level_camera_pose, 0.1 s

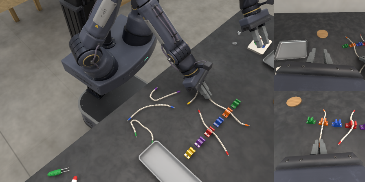R 277 768 509, 58 72 -37, -54 0 -84, 5. L 496 646 675, 40 64 -65, -85 0 -52, 27. Camera 793, -1 82 57, 100 1 0
R569692377558572463446500416005 L624661419540564435415500448027

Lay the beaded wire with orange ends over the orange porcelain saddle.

R569692377558572463446500416020
